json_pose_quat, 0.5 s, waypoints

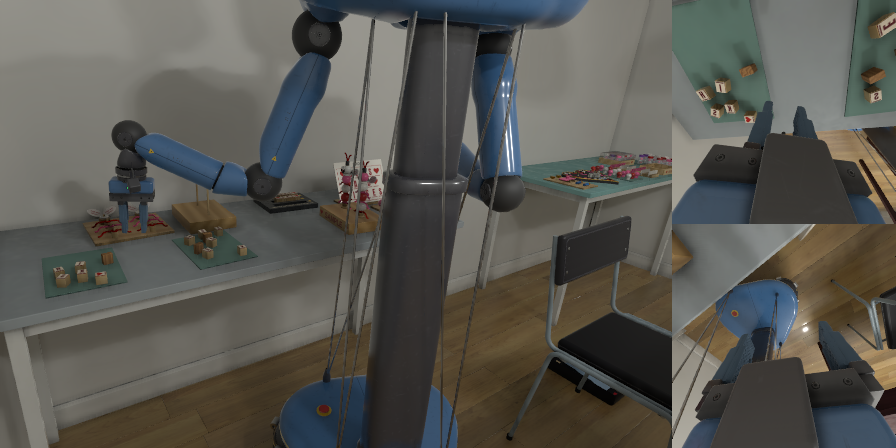R 219 -216 93, 0 0 -100, 0 -100 0, 94. L 113 649 110, 1 4 -100, 6 -100 -4, 32. Base. Camera -983 403 512, 91 -22 -34, -22 -97 6
{"right": {"position": [0.219, -0.216, 0.093], "rotation": [0.001, -1.000, 0.000, -0.001], "gripper": 0.094}, "left": {"position": [0.113, 0.649, 0.110], "rotation": [0.022, -0.999, -0.030, -0.005], "gripper": 0.032}, "base": [0.000, 0.000, 0.000]}

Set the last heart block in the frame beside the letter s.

{"right": {"position": [0.220, -0.216, 0.093]}, "left": {"position": [0.033, 0.697, 0.074], "rotation": [-0.003, -0.990, -0.140, -0.001]}}
